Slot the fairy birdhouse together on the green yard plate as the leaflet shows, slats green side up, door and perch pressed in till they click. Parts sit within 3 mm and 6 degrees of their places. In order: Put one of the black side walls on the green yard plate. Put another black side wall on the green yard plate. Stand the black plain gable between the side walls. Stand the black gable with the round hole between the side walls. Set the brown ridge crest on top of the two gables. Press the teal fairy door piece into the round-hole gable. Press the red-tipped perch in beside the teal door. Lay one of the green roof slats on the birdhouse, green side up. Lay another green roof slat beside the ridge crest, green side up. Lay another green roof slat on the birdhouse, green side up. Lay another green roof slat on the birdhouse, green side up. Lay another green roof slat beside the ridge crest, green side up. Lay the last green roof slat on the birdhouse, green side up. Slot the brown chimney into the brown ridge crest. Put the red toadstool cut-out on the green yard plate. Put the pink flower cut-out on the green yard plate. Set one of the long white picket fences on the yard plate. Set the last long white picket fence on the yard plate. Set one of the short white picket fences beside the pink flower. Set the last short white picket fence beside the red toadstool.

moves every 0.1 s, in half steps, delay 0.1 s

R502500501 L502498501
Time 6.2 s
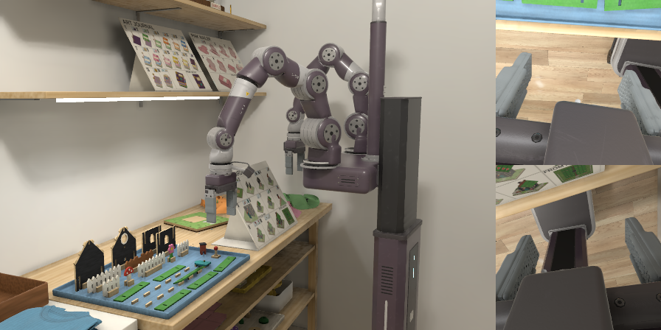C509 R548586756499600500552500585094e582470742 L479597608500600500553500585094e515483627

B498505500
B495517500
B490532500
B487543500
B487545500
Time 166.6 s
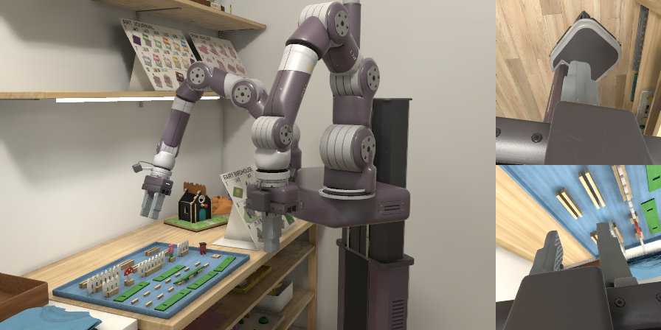C509 R418605646474592472573500432039e466492649 L509585489500600500425500566000e539471519

hold
R502504500 L502504500
R502518498e500520500 L502518500e498518500
R502534498e500536500 L502536498e500536500
R502546500e500546500 L502548498e498548498
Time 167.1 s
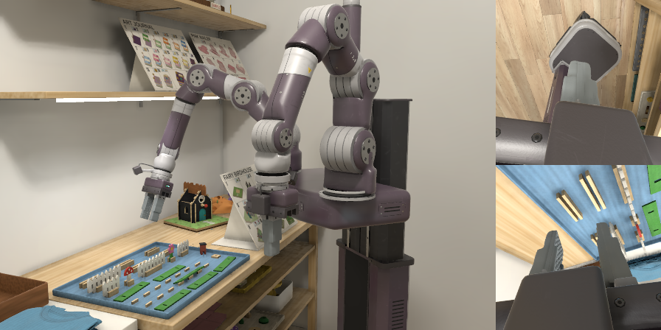C509 R418610646474592472573500432039e466496649 L509589490500600500425500566000e539475519

R502550500e498550502 L502550500e496548496
R502548500e498548502 L502548500e498546498
R502536500e502538498 L502536500e504542504
R502518500e506524498 L502520500e507528509
L504506500
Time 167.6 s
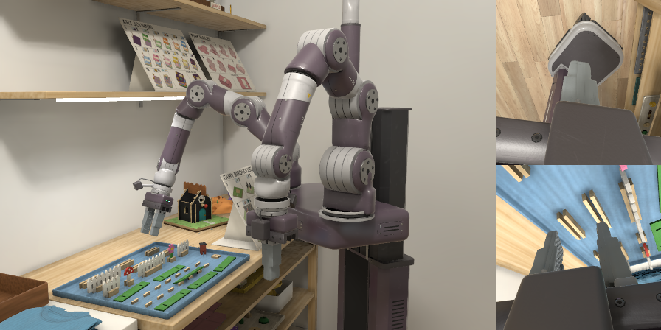C509 R418620646474592472573500432039e465506650 L509599490500600500425500566000e539484518

hold
hold
hold
hold
E488501
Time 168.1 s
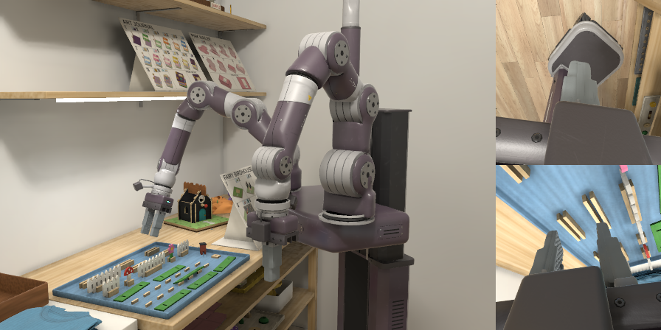C509 R418620646474592472573500432039e466507649 L509599490500600500425500566000e539486519

E462501
E428502
E396503
L502498500 E377504
E373504
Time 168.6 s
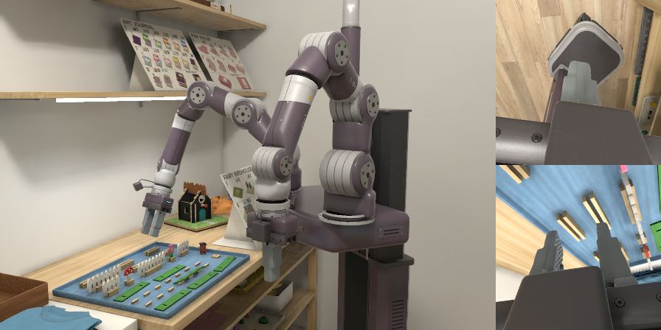C509 R418620646474592472573500432039e466507649 L509599490500600500425500566000e539486519

E387504
E417503
hold
hold
hold
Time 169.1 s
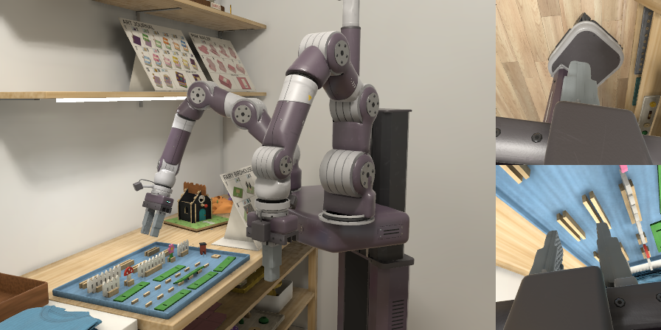C509 R418620646474592472573500432039e466507649 L509599490500600500425500566000e539486519

hold
hold
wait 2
R513502478507496496500
R523506459515494493500
R531504444524490488500
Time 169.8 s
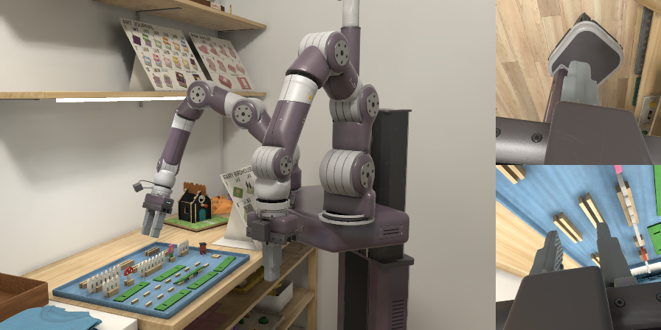C509 R420621642477594476575501434039e465506645 L509599490500600500425500566000e539486519

R533500440528488484500
R533496440531486481500
R531494444531486481500
R531494447533486480500
R531496450533486480500
